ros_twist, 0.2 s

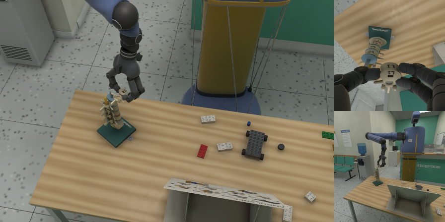R 555 -486 304, 28 -18 -94, 58 82 1, 31, tips 0 -28 158, 15 27 161, -15 24 160. Base. Camera 1377 -248 1415, -56 -5 -83, -6 100 -1

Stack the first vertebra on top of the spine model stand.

twist: {linear: {x: -0.058, y: -0.169, z: 0.053}, angular: {x: 0.01, y: 0.02, z: -0.16}}
gripper: {position: 0.016}
thumb: {thumb_x: 0.000, thumb_y: 0.000, thumb_z: 0.000}
index: {index_x: 0.000, index_y: 0.000, index_z: 0.000}
middle: {middle_x: 0.000, middle_y: 0.000, middle_z: 0.000}
cmd_vel: {linear: {x: 0.000, y: 0.000}, angular: {z: 0.00}}
